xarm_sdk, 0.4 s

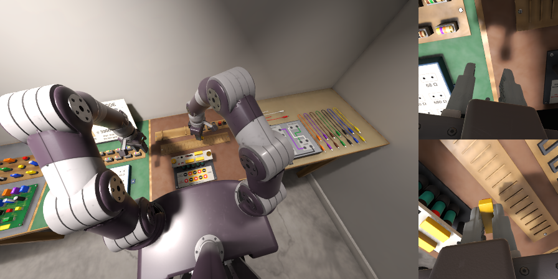R 423 -52 114, 1 -1 -100, 88 -48 1, 15. L 398 244 135, -1 0 -100, -33 -94 0, 33. Base. Camera 9 -14 754, 51 -11 -85, -22 -98 0
right.set_servo_cartesian([423.4, -51.7, 114.0, 179.5, 0.1, 61.1])
right.set_gripper_position(133)
left.set_servo_cartesian([397.9, 244.3, 135.1, 179.9, 0.5, -19.2])
left.set_gripper_position(301)
base.move(0.0, 0.0, 0.0)

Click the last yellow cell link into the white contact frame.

right.set_servo_cartesian([349.9, 13.5, 122.2, 180.4, 0.3, 88.9])
right.set_gripper_position(0)
left.set_servo_cartesian([397.8, 244.3, 135.2, 179.9, 0.4, -19.2])
base.move(0.0, 0.1, 0.0)
